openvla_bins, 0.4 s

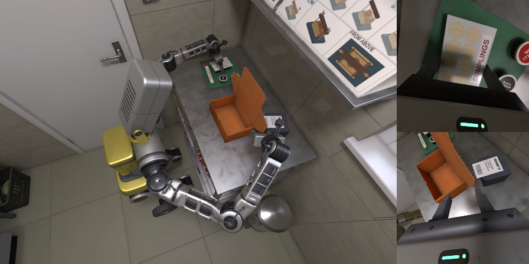R 278 5 820, 5 -29 96, 100 7 -3, 56. L 139 -458 1264, 28 33 90, 41 81 -42, 94. Base. Camera 933, 0 -47 -88

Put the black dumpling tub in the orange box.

128 128 128 128 128 128 129 127 123 118 128 128 128 194 128 128 128
